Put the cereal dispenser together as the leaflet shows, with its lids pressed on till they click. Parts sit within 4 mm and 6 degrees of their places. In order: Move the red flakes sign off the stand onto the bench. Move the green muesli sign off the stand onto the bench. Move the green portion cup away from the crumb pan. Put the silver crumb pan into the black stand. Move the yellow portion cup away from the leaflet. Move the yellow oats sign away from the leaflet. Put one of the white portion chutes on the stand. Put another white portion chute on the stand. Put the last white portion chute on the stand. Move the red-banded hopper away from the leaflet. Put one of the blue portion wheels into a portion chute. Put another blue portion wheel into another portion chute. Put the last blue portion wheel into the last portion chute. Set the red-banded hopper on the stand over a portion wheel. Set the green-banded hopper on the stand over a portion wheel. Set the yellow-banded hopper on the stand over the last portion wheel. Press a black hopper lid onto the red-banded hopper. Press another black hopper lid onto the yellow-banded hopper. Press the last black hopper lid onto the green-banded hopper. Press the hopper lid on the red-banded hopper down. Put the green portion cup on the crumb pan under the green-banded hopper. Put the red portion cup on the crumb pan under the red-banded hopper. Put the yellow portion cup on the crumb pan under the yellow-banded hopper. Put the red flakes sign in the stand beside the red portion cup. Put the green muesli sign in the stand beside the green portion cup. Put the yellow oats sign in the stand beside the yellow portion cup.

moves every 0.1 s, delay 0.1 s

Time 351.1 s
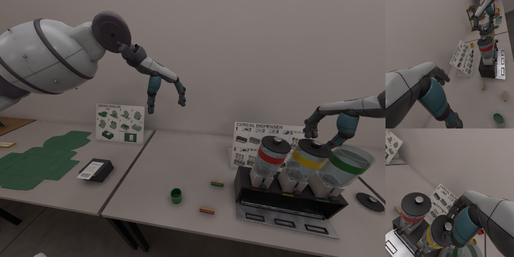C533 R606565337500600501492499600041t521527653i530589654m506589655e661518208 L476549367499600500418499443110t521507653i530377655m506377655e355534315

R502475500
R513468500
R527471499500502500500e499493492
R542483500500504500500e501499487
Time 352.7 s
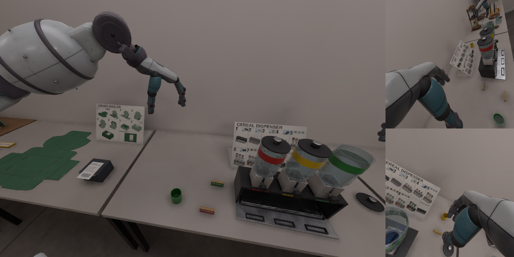C533 R677571337499600500529500596041t521527653i530589654m506589655e662525198 L476550367499600500418499443110t521507653i530377655m506377655e355535315

R542540500500512499500
R538543501501511499500
R536545501501511498500e501508509
R532548500500511498500
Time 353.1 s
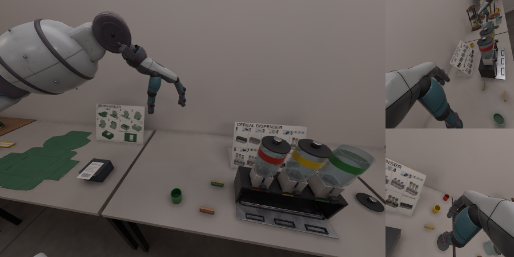C533 R695587337499600500545500589041t521527653i530589654m506589655e663530200 L476550367499600500418499443110t521507653i530377655m506377655e355534315

R529549501500510499500
R527551500500510499500
R527552500500510499500
R526552501501509499500e499513517
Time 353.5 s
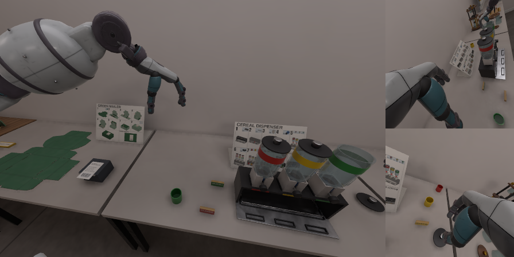C533 R709611337499600499559501581041t521527653i530589654m506589655e663536207 L476549367499600500418499443110t521507653i530377655m506377655e355534315

R526552501501508499500e498513519
R525551501501507499500
R523551500500507499500
R519547501500505499500
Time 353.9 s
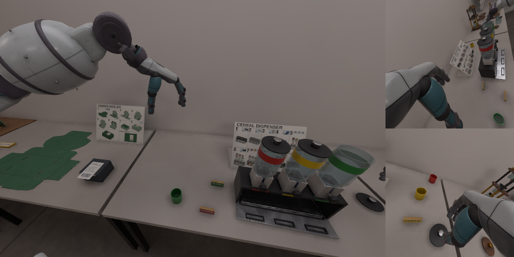C533 R719630338499600500567501575041t521527653i530589654m506589655e663541214 L476550367499600500418499443110t521507653i530377655m506377655e355535315

R514541501500503499500
R507532501
R501523501
R499512501501500499500
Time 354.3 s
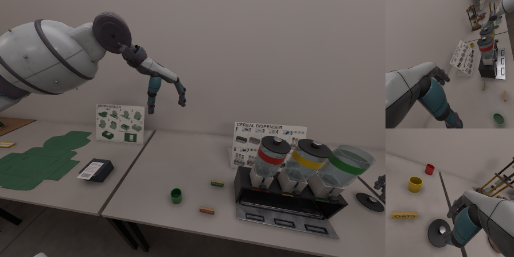C533 R724646337499600499570501572041t521527653i530589654m506589655e661549221 L476550367499600500418499443110t521507653i530377655m506377655e355534315

R499504500
hold
hold
hold
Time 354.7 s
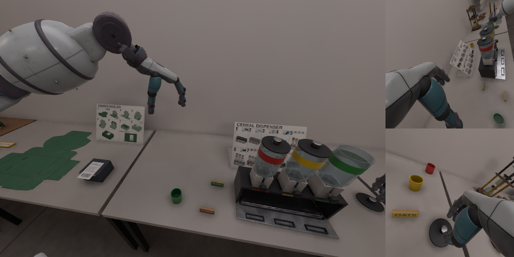C533 R724648338500600500570500572041t521527653i530589654m506589655e661550222 L476550367499600500418499443110t521507653i530377655m506377655e355535315

R500508500
R501516500
R501522500
R500522501e497507509
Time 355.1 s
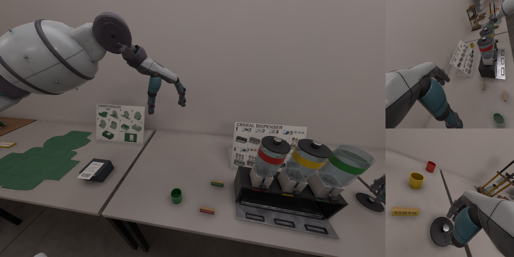C533 R724652338500600500570500572041t521527653i530589654m506589655e661552223 L476550367499600500418499443110t521507653i530377655m506377655e355535315

R499519501
R500513500
R500507499
R500502500
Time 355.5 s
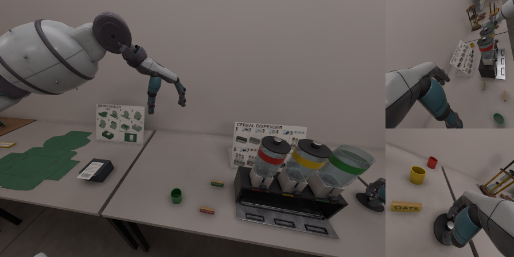C533 R724659338500600500570500572041t521527653i530589654m506589655e659555226 L476550367499600500418499443110t521507653i530377655m506377655e355535315

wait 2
Rt500501500m500498500
Rt500504500i499496500m500495500
Rm500495500
Rt500504500m500495500
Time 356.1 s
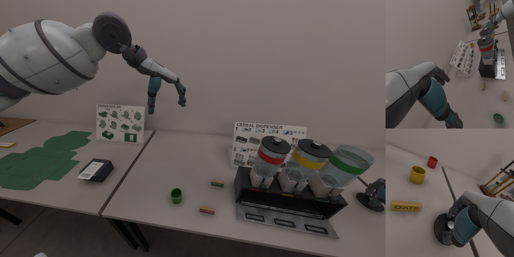C533 R724659338500600500570500572035t522530653i530586654m506585655e659555226 L476550367499600500418499443110t521507653i530377655m506377655e355535315

Rt500503500i500496500m500495500
Rt500503500m500495500
Rt500503500i500496500m500495500
Rt500503500i500496500m500495500
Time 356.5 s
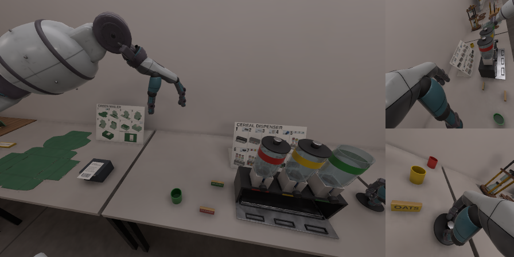C533 R724659338500600500570500572027t522533653i530582654m506579655e659555226 L476550367499600500418499443110t521507653i530377655m506377655e355535315

Rt500504500i500496500m500495500
Ri500496500m500495500
Rt500504500i500496500m500495500
Rt499499500i500496500m500500499
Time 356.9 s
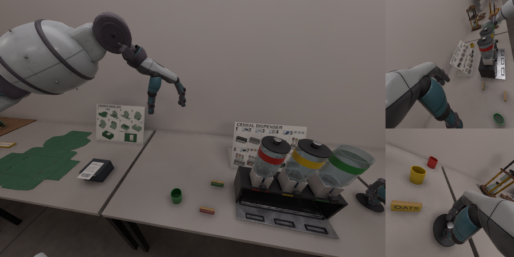C533 R724659338500600500570500572020t522536653i529578654m506574655e659555226 L476550367499600500418499443110t521507653i530377655m506377655e355535315

Ri500496500
Ri500496500
Ri500496500
Ri500496500
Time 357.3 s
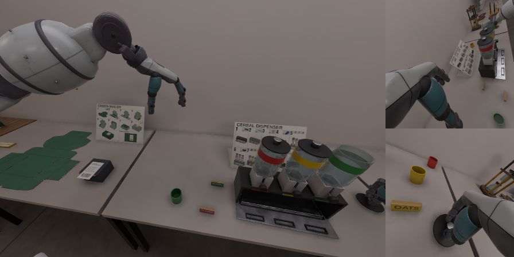C533 R724659338500600500570500572019t521534653i529573654m506575654e659555226 L476550367499600500418499443110t521507653i530377655m506377655e355535315

Rt500504499i500499499
Rt501510498i500497498m500498499
Rt501511498
Ri500495499
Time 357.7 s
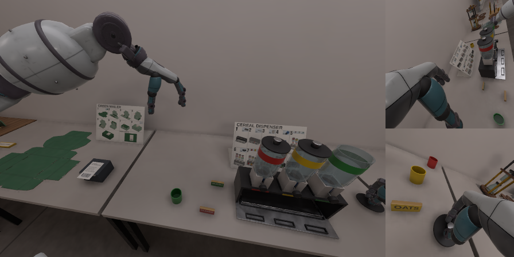C533 R724659338500600500570500572016t521537653i530572654m506575654e659555226 L476550367499600500418499443110t521507653i530377655m506377655e355535315

Rt501510498i500494498m500497499
Rt501511497i500492497m500496498
hold
R500498500t501512497i500492498m500495499
R500489500
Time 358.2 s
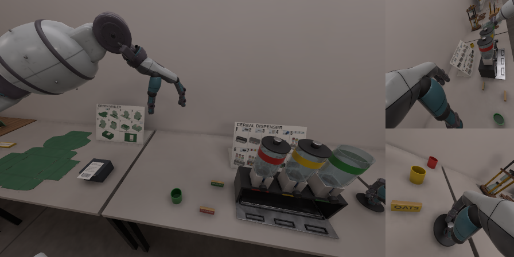C533 R724659338500600500570500572014t522538653i530572654m505575654e659555226 L476550367499600500418499443110t521507653i530377655m506377655e355535315

R499477500
R496463500500499500500
R491454499500498500500
R487448499500497500500t501513497m501495498
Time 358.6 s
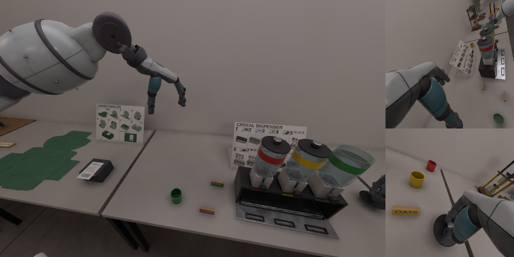C533 R723648338501600500569499572014t522538653i530571654m505574654e661549220 L476550367499600500418499443110t521507653i530377655m506377655e355535315

R484448499499496501500t501515496i499491497m501494497
R483448499499495501500t501516495i499490496m501493497e503477479
R482448499500494501500t501517495i499489496e503478481
R481448499500493501500
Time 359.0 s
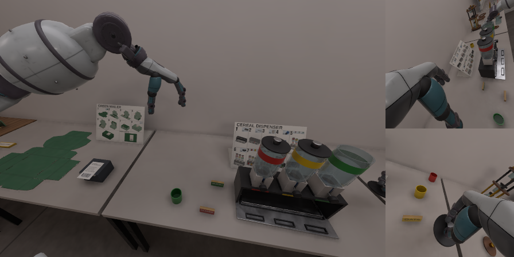C533 R717629337501600500565499576014t522538653i530571654m506574654e663542213 L476550367499600500418499443110t521507653i530377655m506377655e355535315

R481448499500492501500i499490496
R481448499499492501500
R480448499499492501500
R478449500500492501500e500485490
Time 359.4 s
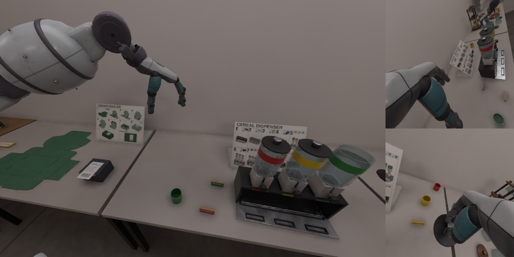C533 R709604336501600500556499583014t521538653i529571654m506574654e663534204 L476549367499600500418499443110t521507653i530377655m506377655e355534315

R477451499500492501500
R474452498499492501500
R470453498499492501500
R465457498500491501500
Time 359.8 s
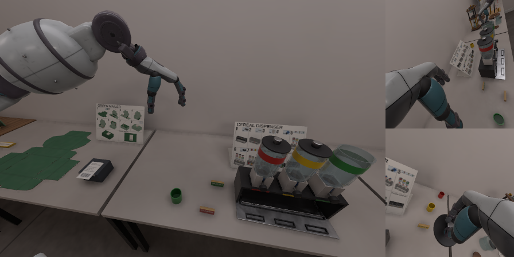C533 R700585336501600501547499588014t521538653i529571654m506574654e663529200 L476549367499600500418499443110t521507653i530377655m506377655e355534315

R461461498500491501500e500490492
R458466497499492501500e498490493
R454469498499492501500e498489495
R451476497499492501500
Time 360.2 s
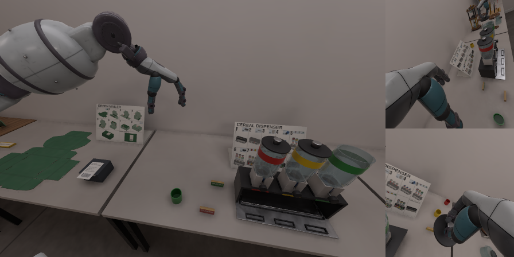C533 R684569335501600501536499593014t521538653i529571654m506574654e663526196 L476549367499600500418499443110t521507653i530377655m506377655e355534315

R448479497500493500500
R447484497500493501500
R446487497499494501500
R447490497499494501500e499493501
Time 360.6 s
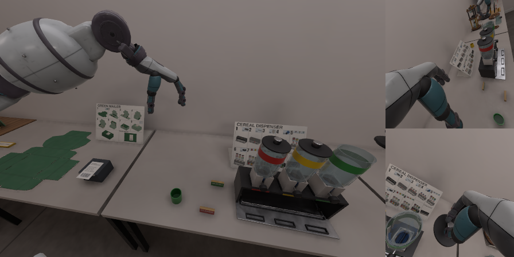C533 R663559333501600501526498597014t521538653i529571654m506574654e662523193 L476549367499600500418499443110t521507653i530377655m506377655e355534315

R448492497500495501500e499493501
R454497497500496501500e499494503
R463505498
R479512499
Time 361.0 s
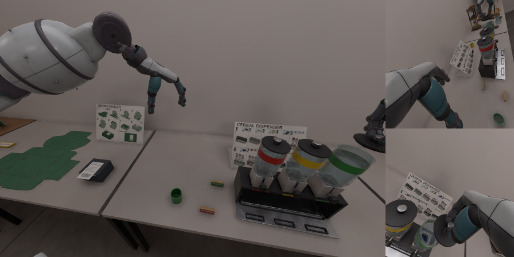C533 R642557331501600501519499598014t521538653i529571654m506574654e662522194 L476550367499600500418499443110t521507653i530377655m506377655e355535315

R493516500
R501511500
R501504500t501511497i500494498m500494497
hold
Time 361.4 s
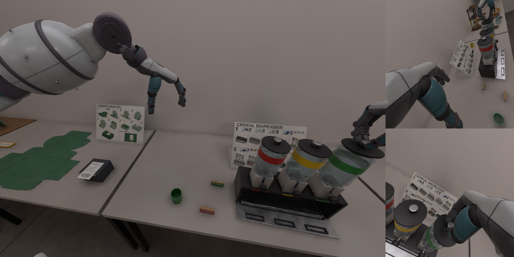C533 R636562331500600501519499598014t521538653i529571654m506574654e662523195 L476550367499600500418499443110t521507653i530377655m506377655e355535315

hold
hold
hold
hold
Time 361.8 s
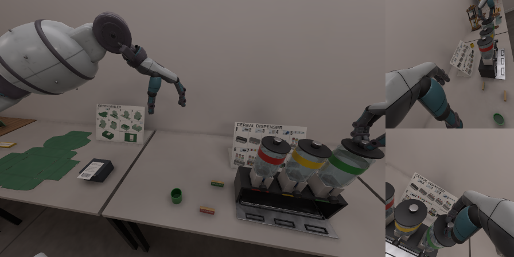C533 R636562331500600501519499598014t522538653i530571654m505574654e662523195 L476550367499600500418499443110t521507653i530377655m506377655e355535315

hold
hold
R500504501499500502500
R501508502498500504500
R502509502
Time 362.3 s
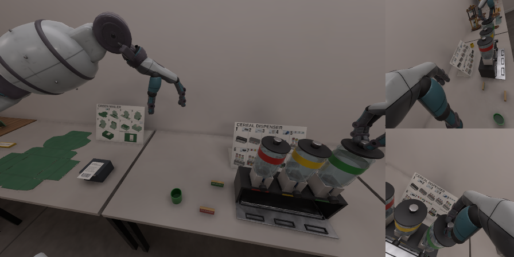C533 R636562331499600500519500598014t522538653i530571654m505574654e662523195 L476550367499600500418499443110t521507653i530377655m506377655e355535315

R501506501
R500504500
R500504499
R500504500
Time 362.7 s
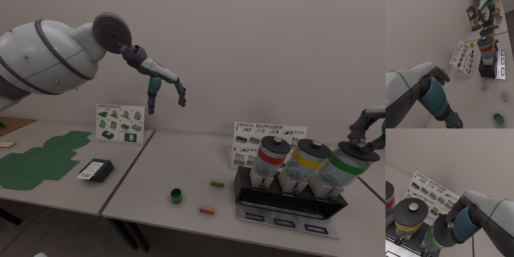C533 R636566332497600499519502598014t522538653i530571654m505574654e662524195 L476550367499600500418499443110t521507653i530377655m506377655e355535315

R500504500
hold
hold
hold
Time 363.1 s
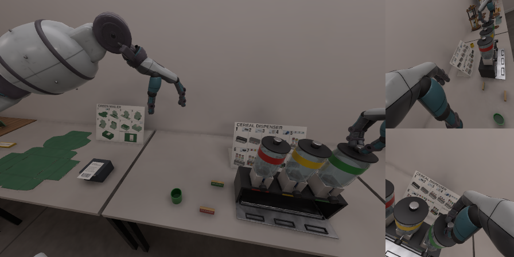C533 R636567332497600499519502598014t522538653i530571654m505574654e662524195 L476550367499600500418499443110t521507653i530377655m506377655e355535315

R500502500
R500505500
R500506500
R500508500t500513496m501495498
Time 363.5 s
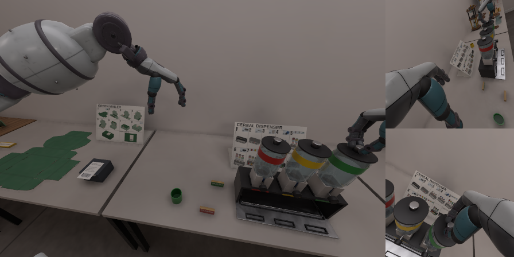C533 R636567332497600499519501598014t522538653i530571654m505573653e663525195 L476550367499600500418499443110t521507653i530377655m506377655e355535315

R500510500t500515496i500493498m501494498
R501511500t500517495i500492497
R501511500t500518495i499491497
Rt502518495i499490497m500495499
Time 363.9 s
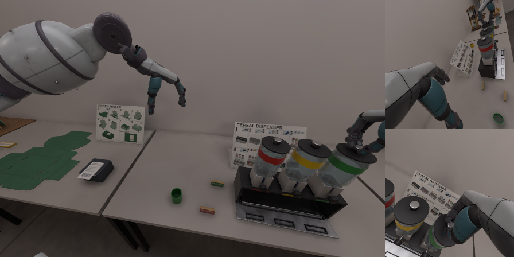C533 R637568332497600500519501598013t522538653i530570654m506573653e663525196 L476550367499600500418499443110t521507653i530377655m506377655e355535316

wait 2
R501505500
R501500500e499496500
R501498500
R501496500
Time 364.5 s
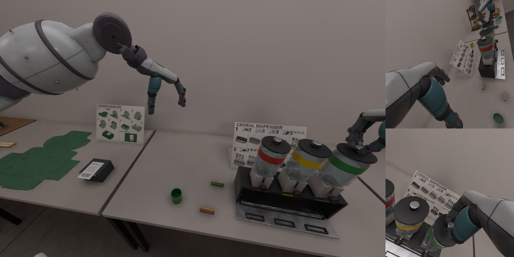C533 R636567332497600499519501598013t522538653i530570654m505574654e662524195 L476550367499600500418499443110t521507653i530377655m506377655e355535315

Rt501516495i500491496m501495498
Rt501512497i500493497m501496498
hold
hold
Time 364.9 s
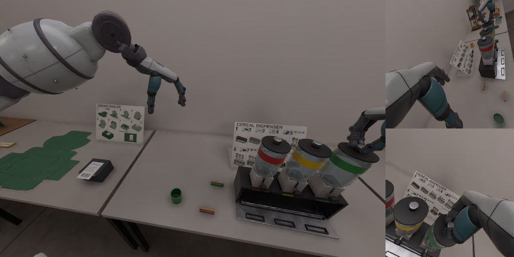C533 R636566332497600499519501598014t522538653i530571654m506574654e662523195 L476549367499600500418499443110t521507653i530377655m506377655e355534315

R501501502
R503501502
R502502501
hold
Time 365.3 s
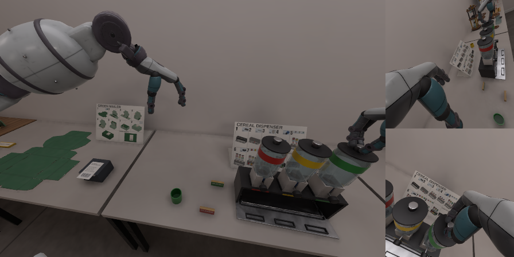C533 R637567332497600499519502598014t522538653i530571654m506574654e662523195 L476549367499600500418499443110t521507653i530377655m506377655e355534315

R500501500
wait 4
R500501500t501506498i500497499m500498499
Rt500501500i500500501m500499500
Rt500499500i500501500m500501500
hold
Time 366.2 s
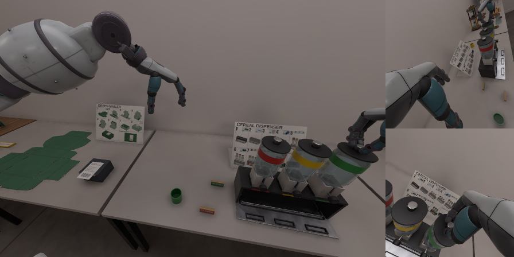C533 R637567332497600499519501598016t522537653i530571655m506574654e662524196 L476549367499600500418499443110t521507653i530377655m506377655e355534315

Rt500499500i500501499m500502500
Ri500502500
Rt500495500i500506500m500506500
Rt500491500i500514500m500509500
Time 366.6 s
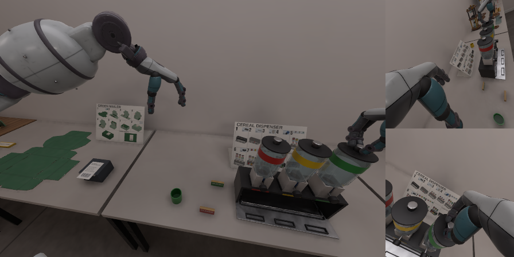C533 R637567332497600499519502598021t522535653i530574654m506577654e662524196 L476549367499600500418499443110t521507653i530377655m506377655e355534315

Rt500490499i500515500m500511500
Rt500493500
Rt500498500
Rt500501500
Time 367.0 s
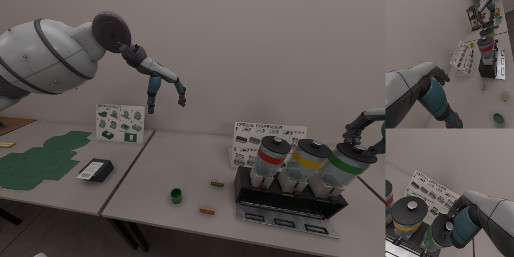C533 R637567332497600499519502598042t522525653i530588654m506588654e662524196 L476549367499600500418499443110t521507653i530377655m506377655e355534315

Rt500502500
R500499500
hold
R500498500m500501500
hold
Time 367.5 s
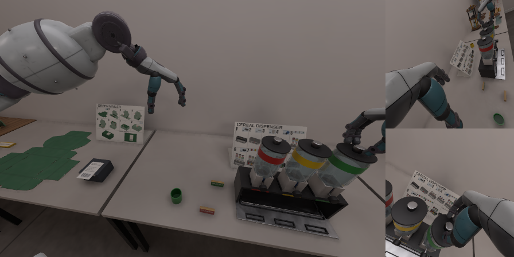C533 R637567332497600499519502598041t522527653i530589654m506588654e662524196 L476549367499600500418499443110t521507653i530377655m506377655e355534315

R500498500
hold
hold
hold
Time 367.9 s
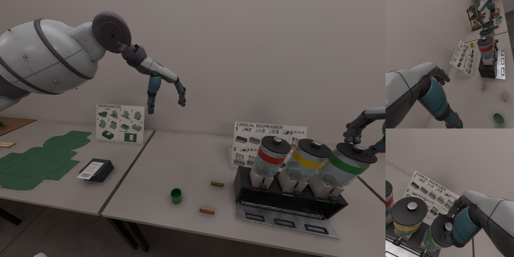C533 R637566332497600499519502598042t522527653i530589654m505589654e662523196 L476549367499600500418499443110t521507653i530377655m506377655e355534315

hold
R500488500
R499476500
R496466504500502500500
R493465508500506500500e497483512
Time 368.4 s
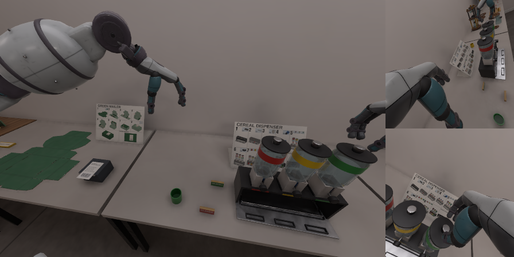C533 R637560332497600499519501598042t522527653i530589654m505589654e662522196 L476549367499600500418499443110t521507653i530377655m506377655e355534315

R492474512500511500500e496482517
R491485513500516499500e495481519
R491496512499519499500
R491495512500520499500
